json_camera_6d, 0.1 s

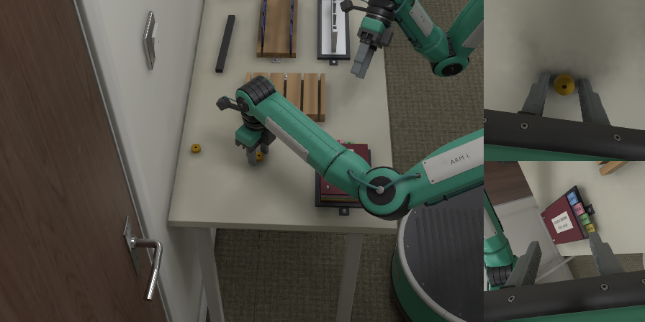R 281 -216 1672, -34 94 10, 33 2 95, 60. L 41 -15 1721, 4 63 78, 63 -62 47, 38. Base. Camera 1345, -5 -63 -78
{"right": {"position": [0.281, -0.216, 1.672], "rotation": [-0.883, -0.352, 0.311, 0.326, 0.017, 0.945], "gripper": 0.060}, "left": {"position": [0.041, -0.015, 1.721], "rotation": [-0.774, -0.471, 0.423, 0.632, -0.619, 0.466], "gripper": 0.038}, "base": [0.000, 0.000, 0.000]}

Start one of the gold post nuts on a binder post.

{"right": {"position": [0.281, -0.216, 1.673], "rotation": [-0.883, -0.351, 0.311, 0.326, 0.017, 0.945], "gripper": 0.060}, "left": {"position": [0.041, -0.015, 1.721], "rotation": [-0.775, -0.471, 0.423, 0.631, -0.620, 0.466], "gripper": 0.030}, "base": [0.000, 0.000, 0.000]}
